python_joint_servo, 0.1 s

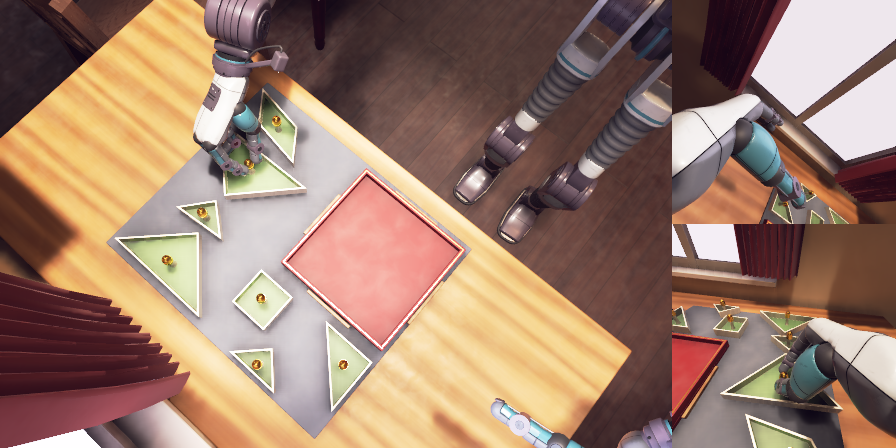R joints 19 70 -14 106 69 -40 38, 641 -445 66, 7 44 -89, 99 -17 0, 3, tips 21 40 153, 25 71 154, 9 55 79. L joints 67 50 -47 114 -138 54 -61, 785 125 313, 37 -83 -42, -82 -50 26, 119, tips 21 14 152, 30 -130 154, 6 -130 154. Torso joints 515. Camera 809 -103 977, -19 -15 -97, -64 77 1
right.servo_j([0.337, 1.219, -0.242, 1.846, 1.198, -0.698, 0.659])
right.gripper.move(0.003)
right.move_thumb(0.021, 0.040, 0.153)
right.move_index(0.025, 0.071, 0.154)
right.move_middle(0.009, 0.055, 0.079)
left.servo_j([1.172, 0.879, -0.813, 1.996, -2.415, 0.948, -1.066])
left.gripper.move(0.119)
left.move_thumb(0.021, 0.014, 0.152)
left.move_index(0.030, -0.130, 0.154)
left.move_middle(0.006, -0.130, 0.154)
torso.move(0.515)

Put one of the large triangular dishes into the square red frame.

right.servo_j([0.347, 1.264, -0.212, 1.895, 1.221, -0.736, 0.699])
right.gripper.move(0.000)
right.move_thumb(0.022, 0.049, 0.151)
right.move_index(0.026, 0.062, 0.152)
left.servo_j([1.170, 0.881, -0.813, 1.996, -2.414, 0.947, -1.066])
